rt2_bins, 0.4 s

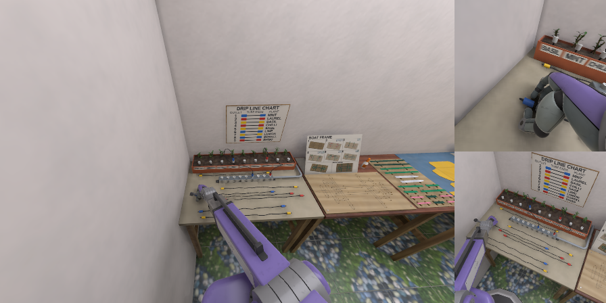R 662 216 0, 7 41 -91, 99 -16 0, 10, tips 17 27 104, 18 68 106, 6 36 87, -9 32 78, -18 32 70. Base. Camera 39 153 893, 74 -17 -64, -23 -97 0

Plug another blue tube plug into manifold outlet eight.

0 128 129 125 128 128 128 236 128 130 128 128 126 127 128 128 128 128 128 128 128 128 128 128 128 128
